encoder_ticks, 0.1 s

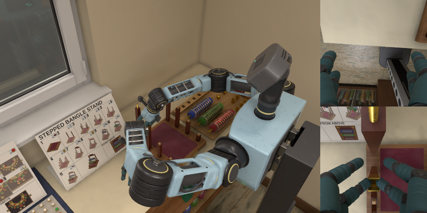R joints 79 1 -84 74 -124 87 -15, 548 63 213, 38 -2 -93, -6 -100 0, 30, tips 19 -23 131, 19 23 131, -19 12 128, -19 -11 128. L joints -16 121 11 129 -71 66 -48, 367 301 256, 0 0 -100, 0 -100 0, 112, tips 19 66 131, 19 -66 131, -19 -66 131, -19 66 131. Torso joints 812. Base. Camera -126 751 1174, 48 -57 -66, -76 -65 0
2948,2061,1093,2885,641,3032,1879,30,19,-23,131,19,23,131,-19,12,128,-19,-11,128,1861,3419,2173,3514,1244,2804,1505,112,19,66,131,19,-66,131,-19,-66,131,-19,66,131,812,0,0,2048

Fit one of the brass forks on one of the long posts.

2948,2061,1093,2883,641,3031,1878,30,19,-23,131,19,23,131,-19,17,127,-19,-16,127,1860,3420,2174,3514,1244,2804,1504,112,19,66,131,19,-66,131,-19,-66,131,-19,66,131,812,0,0,2048
